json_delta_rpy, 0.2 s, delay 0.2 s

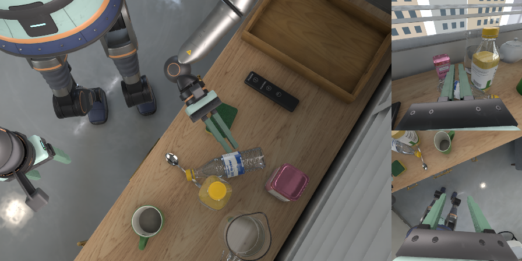R 488 19 341, -1 0 -100, 31 -95 0, 53. L 487 392 162, 89 41 -19, 42 -91 2, 9. Camera 624 279 1039, -21 4 -98, 19 98 0

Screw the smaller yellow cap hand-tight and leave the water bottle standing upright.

{"left": {"position": {"x": 8.7, "y": 19.7, "z": -4.2}, "rotation": {"roll": -14.7, "pitch": -3.7, "yaw": 9.7}, "grip": 0.26}}
